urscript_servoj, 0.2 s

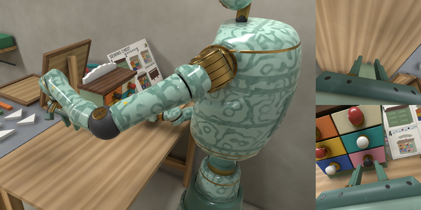R joints 4 5 -48 88 -70 -50 -75, 465 -24 65, 99 8 -11, 8 -100 0, 36. L joints 55 47 -47 77 112 -109 -32, 520 337 144, 2 -26 -97, 100 8 0, 35. Torso joints 416. Base. Camera -162 887 716, 43 -76 -49, -86 -51 5
servoj([0.0752, 0.0942, -0.8361, 1.5406, -1.2182, -0.8671, -1.3169]) # right
rq_move(172) # right
servoj([0.9670, 0.8251, -0.8198, 1.3361, 1.9463, -1.9035, -0.5501]) # left
rq_move(173) # left
set_torso([0.416])
set_base([0.000, 0.000, 0.0000])

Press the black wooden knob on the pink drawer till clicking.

servoj([0.0746, 0.0933, -0.8369, 1.5387, -1.2238, -0.8702, -1.3112]) # right
servoj([0.9668, 0.8256, -0.8198, 1.3374, 1.9462, -1.9034, -0.5493]) # left
